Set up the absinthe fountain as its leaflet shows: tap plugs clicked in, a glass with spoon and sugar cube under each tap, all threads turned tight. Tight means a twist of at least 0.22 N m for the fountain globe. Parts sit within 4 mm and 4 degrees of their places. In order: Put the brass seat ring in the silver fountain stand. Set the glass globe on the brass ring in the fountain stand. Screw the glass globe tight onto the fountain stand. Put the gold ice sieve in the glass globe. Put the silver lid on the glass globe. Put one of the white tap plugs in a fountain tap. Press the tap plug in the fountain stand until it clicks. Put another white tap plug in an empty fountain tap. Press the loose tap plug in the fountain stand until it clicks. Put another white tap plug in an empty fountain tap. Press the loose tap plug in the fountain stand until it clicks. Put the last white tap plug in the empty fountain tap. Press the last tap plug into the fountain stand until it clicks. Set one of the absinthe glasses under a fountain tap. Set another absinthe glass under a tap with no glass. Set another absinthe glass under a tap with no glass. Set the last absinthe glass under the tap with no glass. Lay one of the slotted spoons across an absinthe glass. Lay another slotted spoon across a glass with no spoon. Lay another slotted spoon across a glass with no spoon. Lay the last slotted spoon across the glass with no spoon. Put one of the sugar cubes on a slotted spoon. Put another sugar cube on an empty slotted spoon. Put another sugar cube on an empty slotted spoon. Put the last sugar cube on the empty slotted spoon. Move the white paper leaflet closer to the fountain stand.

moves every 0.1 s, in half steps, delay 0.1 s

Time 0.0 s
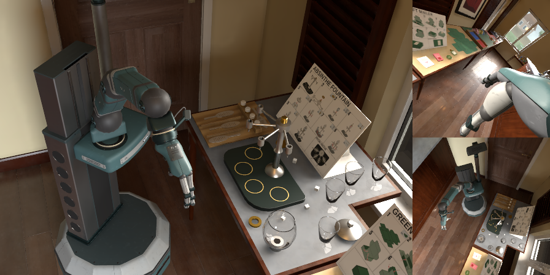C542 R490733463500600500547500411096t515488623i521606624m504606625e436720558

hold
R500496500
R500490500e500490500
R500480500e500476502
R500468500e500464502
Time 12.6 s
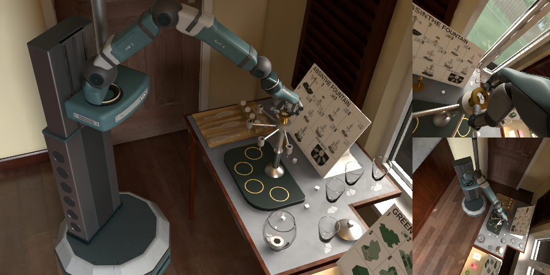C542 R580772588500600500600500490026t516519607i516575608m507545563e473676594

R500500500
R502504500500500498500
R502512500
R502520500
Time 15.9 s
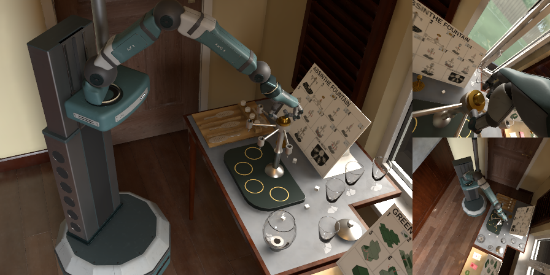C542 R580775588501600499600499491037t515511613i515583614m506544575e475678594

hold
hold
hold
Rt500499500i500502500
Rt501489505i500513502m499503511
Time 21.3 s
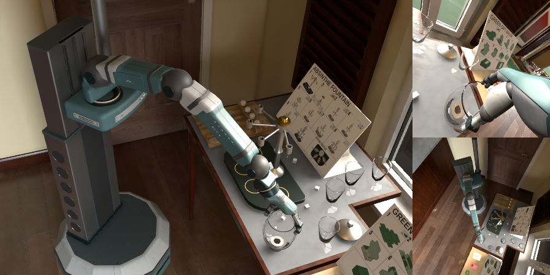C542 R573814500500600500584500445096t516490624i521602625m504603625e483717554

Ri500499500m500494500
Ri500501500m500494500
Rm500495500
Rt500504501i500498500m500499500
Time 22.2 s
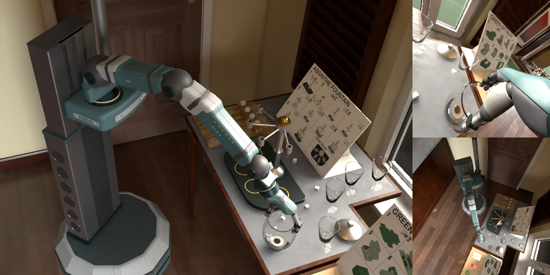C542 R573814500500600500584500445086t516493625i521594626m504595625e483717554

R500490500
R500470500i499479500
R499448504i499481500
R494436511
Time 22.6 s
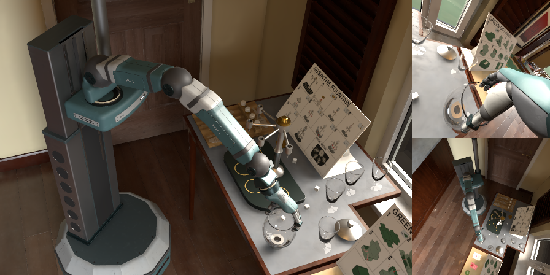C542 R573810500500600500584500445086t515492624i521593625m504593625e483715555

R485436520
R477444532500498500500
R465450550500496500500
R452452568500496500500
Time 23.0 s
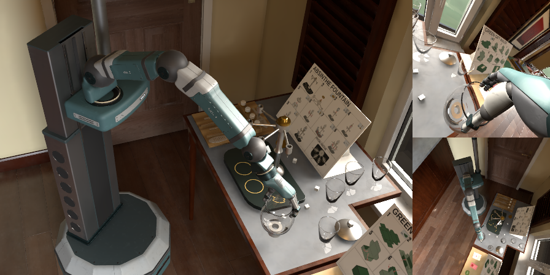C542 R569798505500600500584499446085t515492624i521593625m504593625e479702558

R443452579500494502500
R442454584500492502500
R449460575502494502500
R460468559502496502500
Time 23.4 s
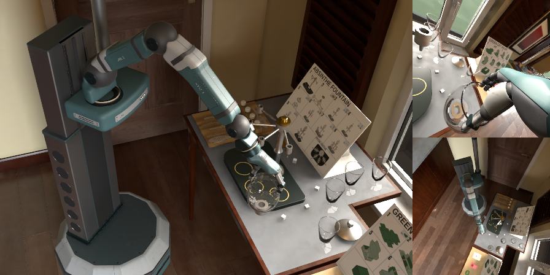C542 R557789522501600499587499450086t515492624i521593625m504593625e471683567

R475480538
R490490516500498502500
R499496504
hold
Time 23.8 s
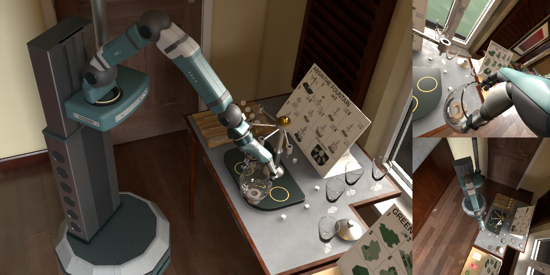C542 R552785529500600500588500452086t515492624i521593625m504593625e466676572

hold
B503500501
B512500504
B525500508
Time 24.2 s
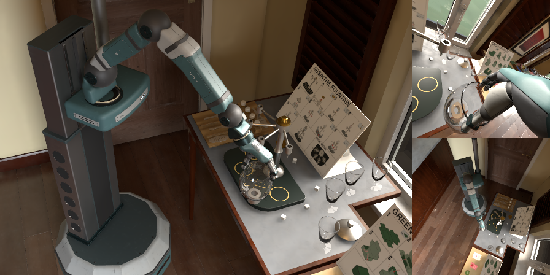C542 R553785529500600500588500452086t515492624i521593625m504593625e466676572

B538500512
B548501515
B556501517
B561501517
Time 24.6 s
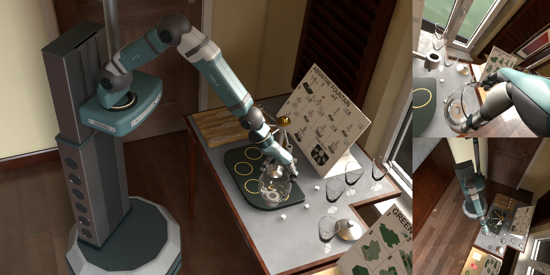C542 R572785527500600500590500456086t515492624i521593625m504593625e481676567

B562501518
B560501519
B555501517
B547501514
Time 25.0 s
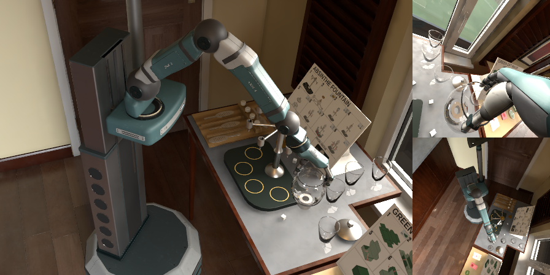C542 R600786524500600500592500461086t515492624i521593625m504593625e507676559

B536500510
B525500506
B511500504
hold
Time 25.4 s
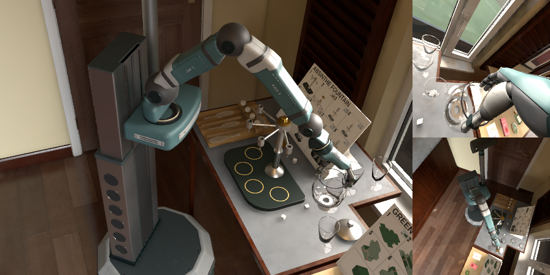C542 R615786523500600500593500463085t515492624i521593625m504593625e523676556

hold
hold
hold
hold
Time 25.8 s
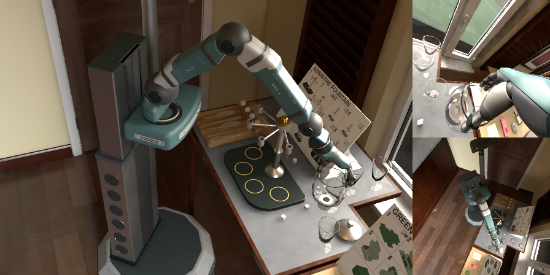C542 R615785524500600500593500464085t515492624i521593625m504593625e524676556

hold
hold
hold
R494484513500498500500
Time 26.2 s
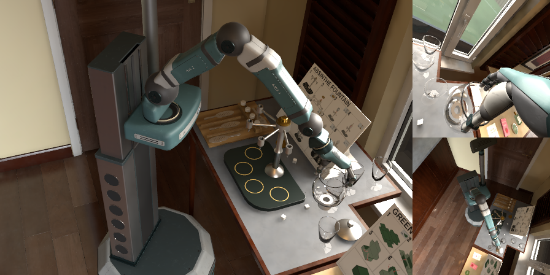C542 R615785524500600500593500463085t515492624i521593625m504593625e524676556

R486468526500496500500
R478450542500494500500
R472438555500492500500
R465424566500490498500
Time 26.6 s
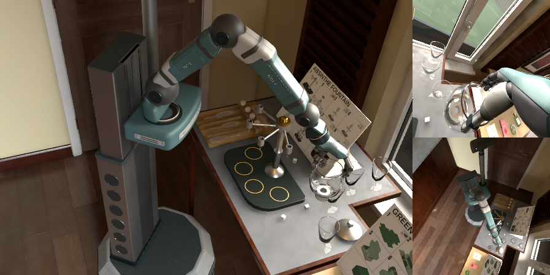C542 R611778531500600500594500467085t515492624i521593625m504593625e519671559

R461414575500488498500t500527503m501489500
R457410579500488500500
R458408581500488502500
R458408581500486502500
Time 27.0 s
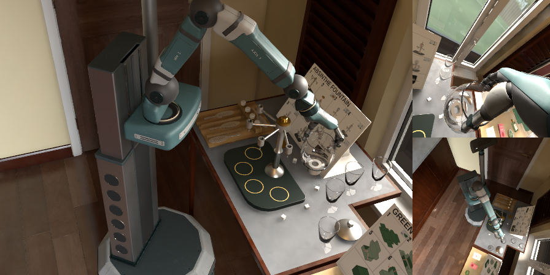C542 R602760546502600499597498475086t515492624i521593625m504593625e504660568

R456410584500486502500
R454416586502484502500
R455422588502484502500
R456436586500482502500
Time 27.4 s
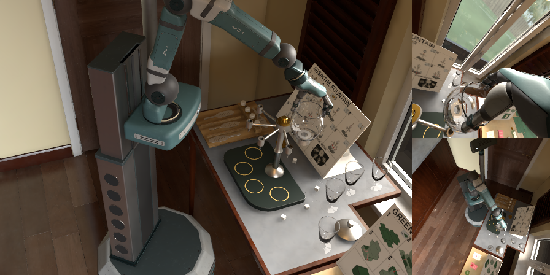C542 R592742563501600499599499486086t515492624i521593625m504593626e485654575

R460454581500482502500
R465474576502484502500
R470490571502484502500
R475502560500486502500
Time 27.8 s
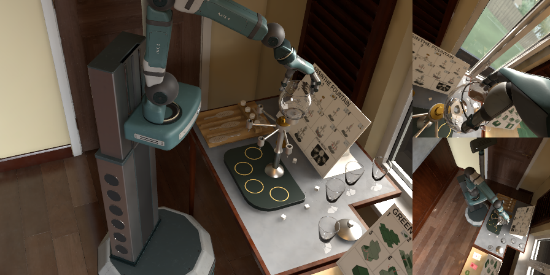C542 R584734579501600500600499499086t515492624i521593625m504593626e471652577

R479510550500488502500
R487508532
hold
hold
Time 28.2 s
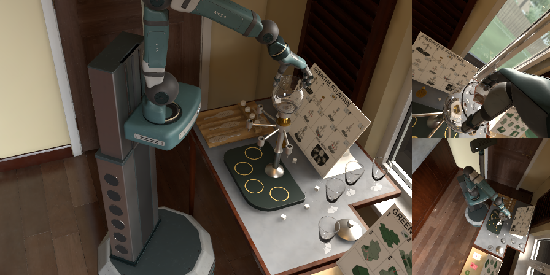C542 R580736588500600500600500506086t515492624i521593625m504593626e468652577

R500496502500500500500
hold
Rt501526503i499480500
R502500500500498500500
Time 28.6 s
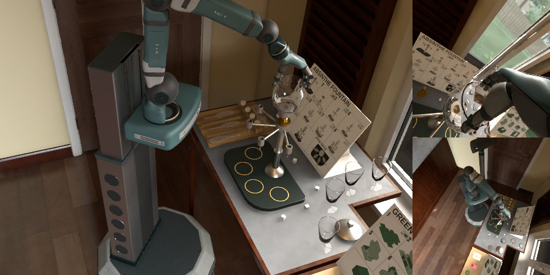C542 R580736588500600500600500506086t515492624i521593625m504593626e468652577

R504504501498496500500
R505508503498496500500
R502510502
R500510500500498498500
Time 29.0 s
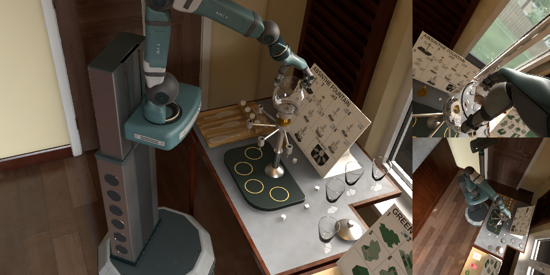C542 R581737588500600499600500508085t515492624i521593625m504593626e470652577

R500508500
R500506500
R500506500
hold
R498506500
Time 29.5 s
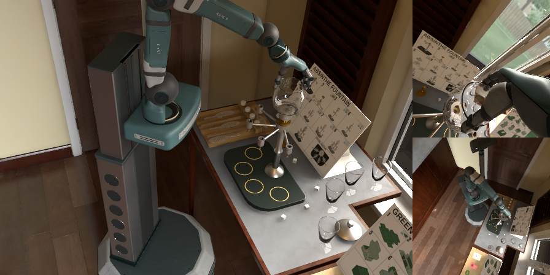C542 R581739588501600498600499509086t515492624i521592625m504593626e471652577

hold
hold
R500498500
hold
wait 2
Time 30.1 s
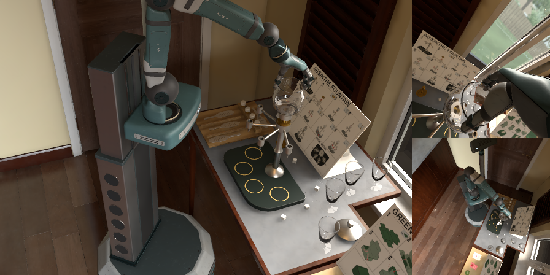C542 R581738588501600498600500509086t515492624i521592625m504593626e470652577

R500498500
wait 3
Rt501525503i498481500m501490499
R500500500t500512503i499491501m500495500
Rt500499500i500501500m500501500
Rt500498500i500503500m500503500
Rt500498499i500504500m500505500
Rt500493496i500515497m500516498
Rt500483491i500527488m500523492
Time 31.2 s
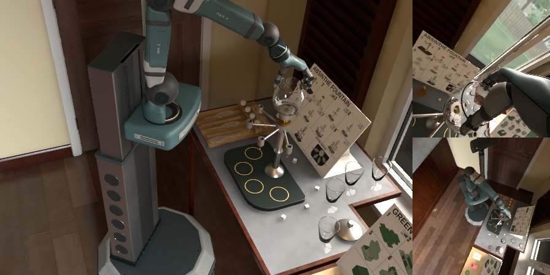C542 R581738589501600498600500509092t516489623i521596625m504596626e471652577

Rt500477486i500534479m500527485
Rt497482487i500522483
Rt498491492i500510491m500513490
Rt500497495i500501499
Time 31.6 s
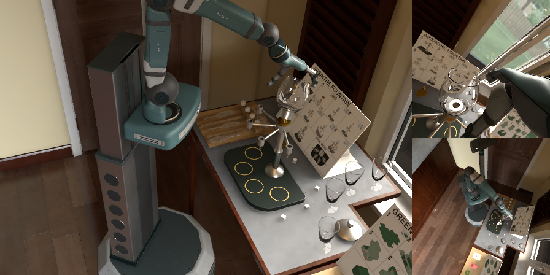C542 R581738588501600498600499509096t515467611i521629608m504624613e470652577

hold
hold
R500508498499500508500
R500520498499500522500
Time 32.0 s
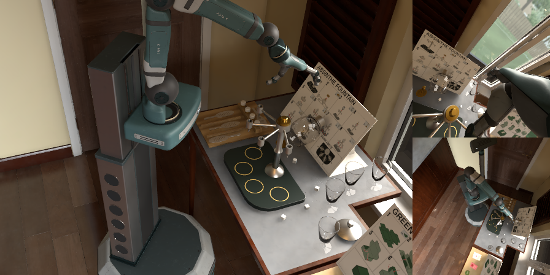C542 R581738588501600498600499509096t515464606i521630607m504630609e470652577

R504528499495494535500
R506530501491484546500
R505530503485468551500
R503530504481448549500
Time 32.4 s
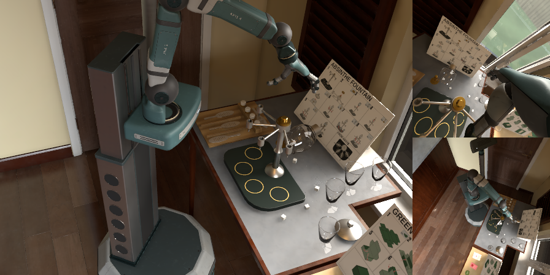C542 R580744588477597493596524514096t515464606i521630607m504630608e483653578

R501526504484432543500
R499520504487424534500
R497514505491420524500
R494508503496416515500
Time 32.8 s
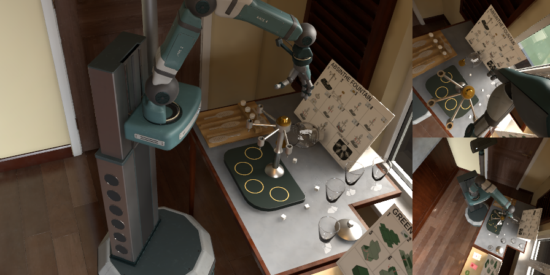C542 R580749588458583464568555549096t515464606i521630607m504630608e501659581

R494504503499416506500
R494500501500416502500
R492498501500414500500
R492500499500416500500
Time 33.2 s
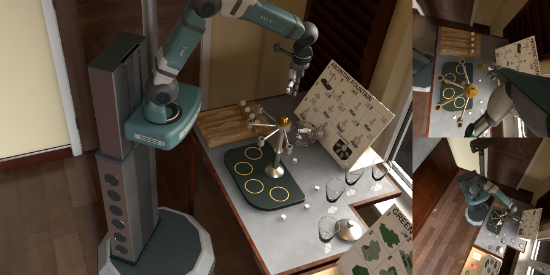C542 R580750588483580442522560577096t515464606i521630607m504630608e503659582

R493500497500416500500
R495500497500414500500
R493500497500414500500
R495498495500416500500
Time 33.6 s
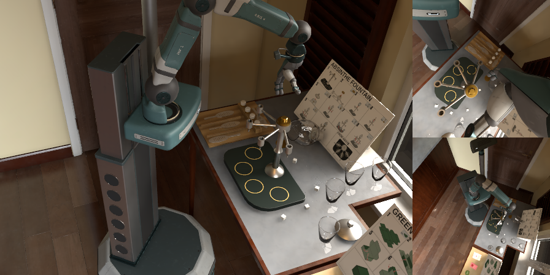C542 R580750587522580444471560574096t515464606i521630607m504630608e499658582

R495500495500414500500
R497500494500414500500
R497500494500420500500
R499500494500428500500
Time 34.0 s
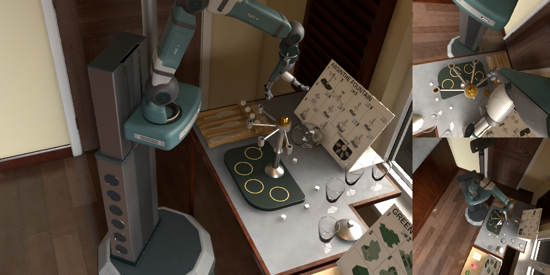C542 R580750587552580469432560541096t515464606i521630607m504630608e494656581

R499500494500440500500
R501500496500452500500
R502498498500470500500
R500500500
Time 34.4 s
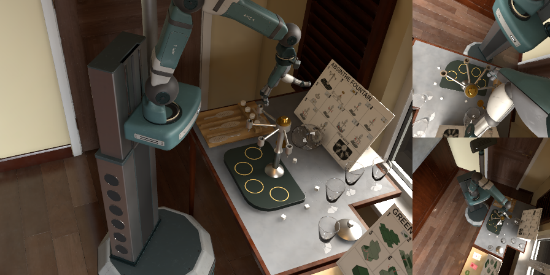C542 R580750587560580496421560506096t515464606i521630607m504630608e491655580

hold
hold
R500500500500502500500
R505506503500512500500
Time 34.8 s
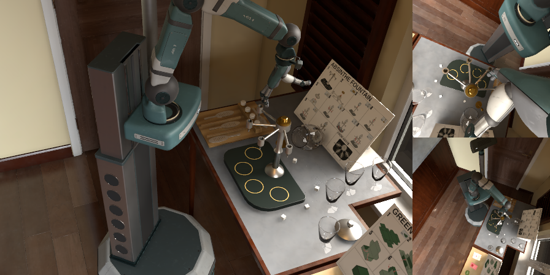C542 R580750587560580499420560502096t515464606i521630607m504630608e491655580

R509516509500526502500
R516524514500542502500
R521532519500554502500
R526540522500566502500
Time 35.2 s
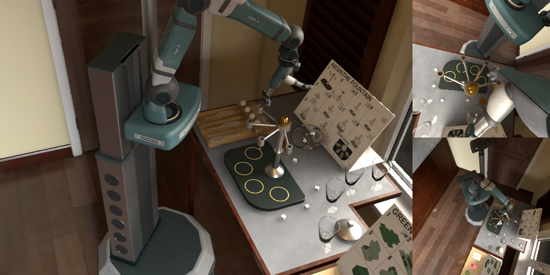C542 R582754589557580484423560521096t515464606i521630607m504630608e495656581

R530544524498576500500
R532546525498582500500
R534546525498582500500
R534544523498582500500
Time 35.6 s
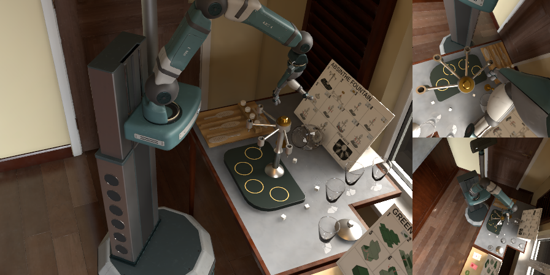C542 R588764594538581454446559560096t515464606i521630607m504630608e508662585

R534544521498582500500
R534544521498582500500
R533544519498582500500
R533544517496580501500
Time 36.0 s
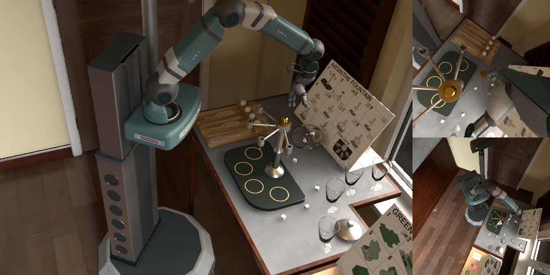C542 R594773598502579439491561579096t515464606i521630607m504630608e522671589

R535542517496580501500
R535542517496582499500
R533542515496584499500
R532542511496582499500
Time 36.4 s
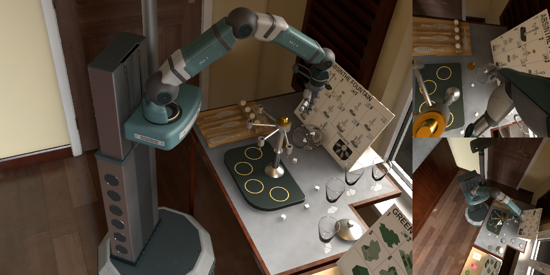C542 R600783603465578447538563568096t515464606i521630607m504630608e533682591

R532542511496580499500
R532542511496582499500
R530542512496582501500
R530542510496582501500
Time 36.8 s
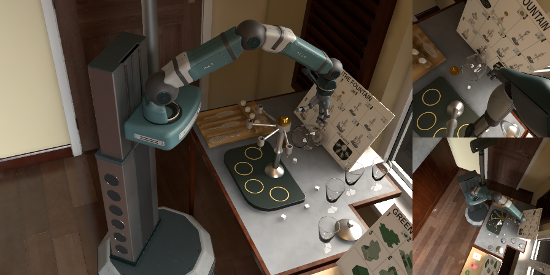C542 R606792607440576476570565530096t515464606i521630607m504630608e540693592

R530542510494582499500
R528542510494582499500
R526542510494582499500
R526544510494582499500
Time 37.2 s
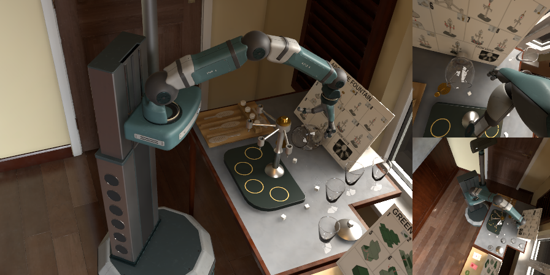C542 R613801611435575512573566481096t515464606i521630607m504630608e546702591

R526544512494582499500
R524544513494582499500
R522542513494580499500
R520538513494574499500
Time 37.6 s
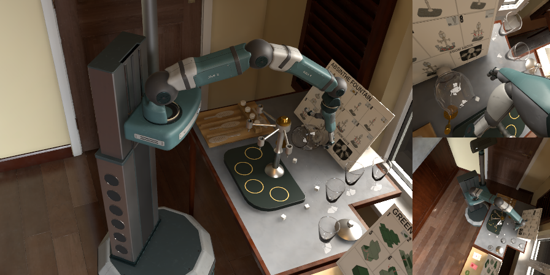C542 R619811614454577544547563439096t515464606i521630607m504630608e549710592

R518536513494566501500
R514528510494552501500
R509520507496538499500
R505510505498520498500
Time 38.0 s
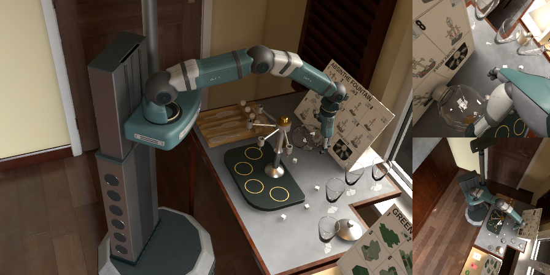C542 R623818617477579557515560422096t515464606i521630607m504630608e550717594

hold
R500500500500502500500
hold
hold
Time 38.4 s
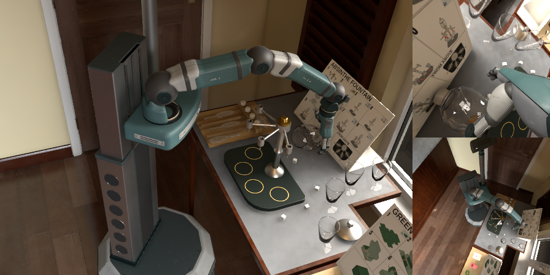C542 R624819618481580557510560420096t515464606i521630607m504630608e551718594

R497510509500496500500
R495522519
R492536529500494500500
R489544532500494500500
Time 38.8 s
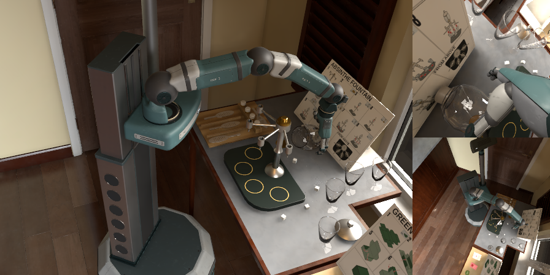C542 R623823621479580557512560421096t515464606i521630607m504630608e551720595

R488540528500494500500
R491530524
R494524517500498500500
R496518513500498500500
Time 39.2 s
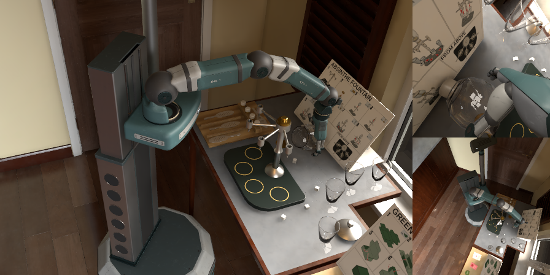C542 R621831627477579556514560421096t515464606i521630607m504630608e551726599

R495514509500498500500
R497508507500498498500
R498504502
hold
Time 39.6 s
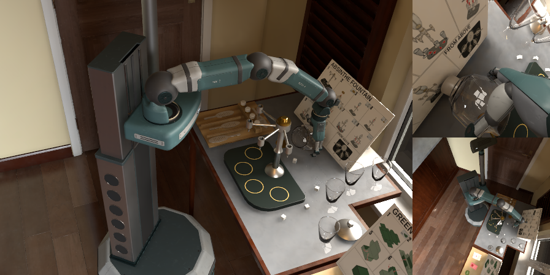C542 R620833628476580556516560422096t515464606i521630607m504630608e551728600

R500500500500500500500
hold
Rt500504504i500494505m500495504
Rt500504505
Ri500494505m500495504
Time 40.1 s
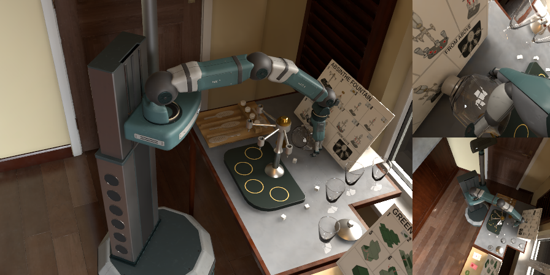C542 R620833629476580556516560422096t515466608i521627610m504628610e551728600

Rt500503503i500494504m500495504
Rt500503502i500495504m500496504
Rt500503502i500495504m500496504
Rt500503502i500496503m500495504
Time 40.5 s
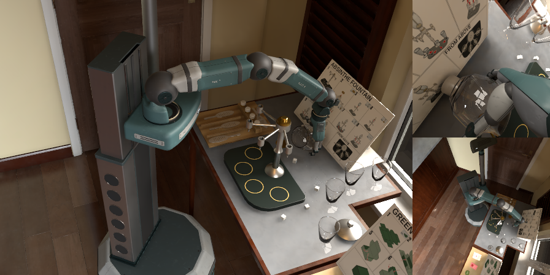C542 R620833629476580556516560422096t515470612i521620615m504622615e551728600

Rt500503502i500494504m500494504
Rt500503502i500494504m500494504
Rt500503502i500495503m500495503
Rt500504502i500494503m500495503
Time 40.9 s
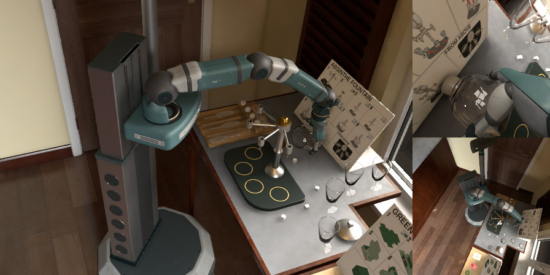C542 R620833629476580556516560422096t515474615i521614620m504615620e551728600

Rt500504502i500499500m500495503
Rt500504503m500495503
Rt500504503i500502499m500495503
Rt500504503m500494502
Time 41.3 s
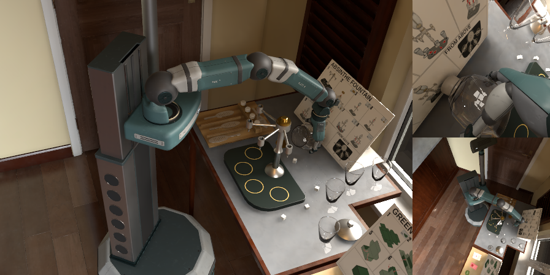C542 R620833629476580556516560422096t515479618i521612620m504610624e551728600

Rm500500499
Rt500506503m500501499
Rt500507502i500497501m500497501
Rt500516504i500490503m500492502
